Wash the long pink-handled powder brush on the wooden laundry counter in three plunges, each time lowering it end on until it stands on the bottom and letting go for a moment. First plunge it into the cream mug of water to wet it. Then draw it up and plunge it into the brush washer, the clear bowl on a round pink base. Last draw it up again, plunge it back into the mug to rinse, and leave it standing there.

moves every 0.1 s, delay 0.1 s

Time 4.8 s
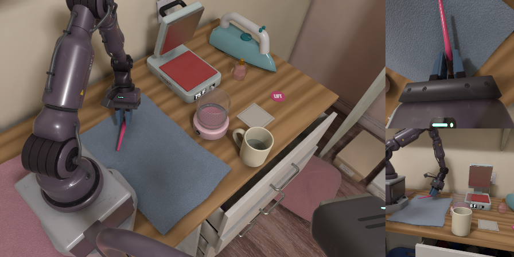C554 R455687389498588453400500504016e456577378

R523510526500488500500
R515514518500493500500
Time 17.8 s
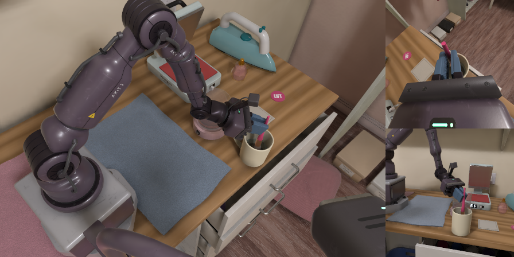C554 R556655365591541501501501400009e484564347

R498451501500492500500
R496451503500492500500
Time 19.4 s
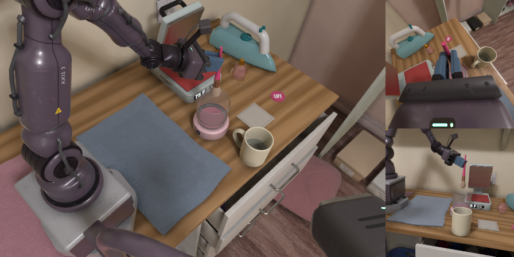C554 R523627393585540535538500408009e457548337

R500501500
R500504500
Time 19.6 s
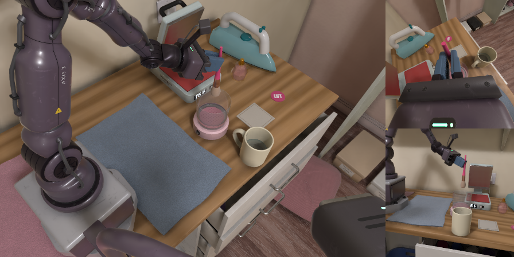C554 R523627393585540535538500408009e457548337

R500508500
R500516500
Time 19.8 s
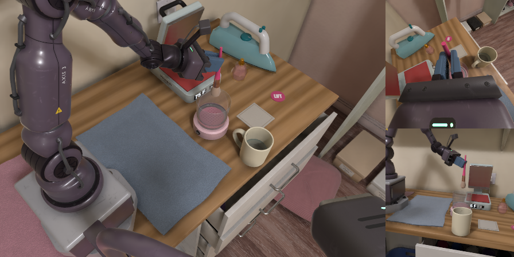C554 R523628393585540535538500408009e457548338

R500523500
R500531500
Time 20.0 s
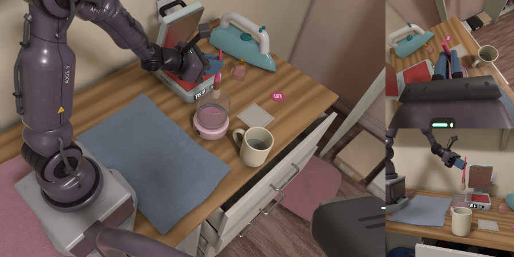C554 R523631393585540535538500408009e459549340

R500536500
R500536500
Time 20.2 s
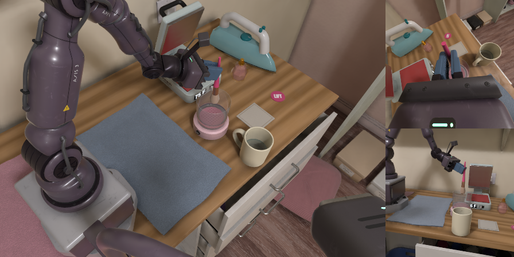C554 R523637393585540535538500408009e463552344

R500532500
R500525500
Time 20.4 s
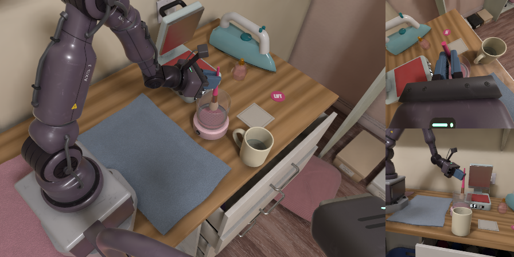C554 R523647393585540535538500408009e470559352

R500517500
R500512500
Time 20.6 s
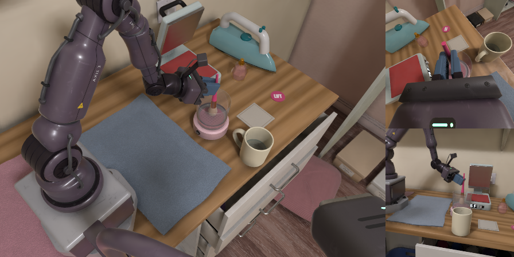C554 R523651393585540535538500408009e472560354

R500508500500500501500
R500504500
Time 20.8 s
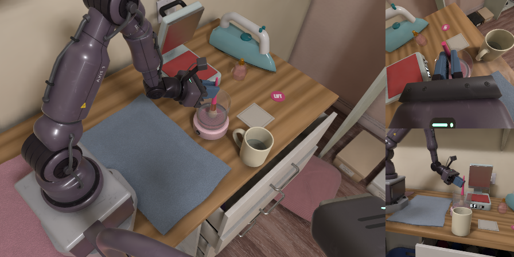C554 R523654393585540535538500408009e473562355

hold
hold
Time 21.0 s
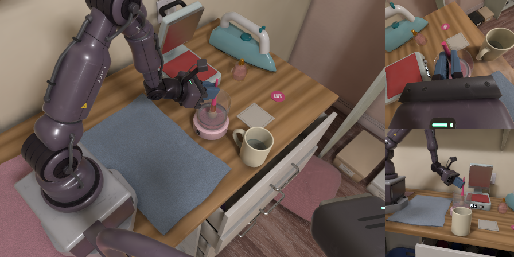C554 R523654393584541535538500407009e473563356

R499502500500500500535
hold
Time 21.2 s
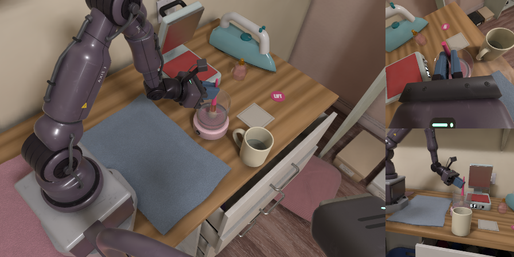C554 R523654393585541535538500407009e473563356

hold
hold
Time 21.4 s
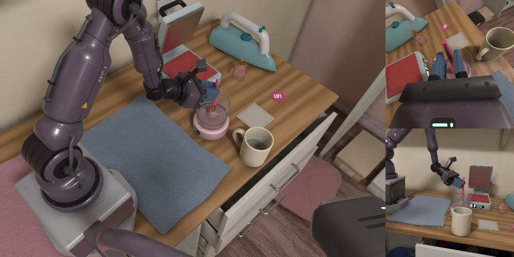C554 R523655393585541535538500407030e474563356

hold
hold
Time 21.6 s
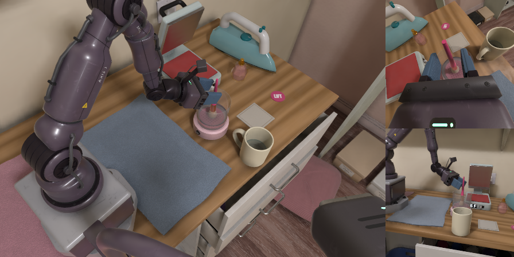C554 R523655393585541535538500407044e474563356

hold
hold
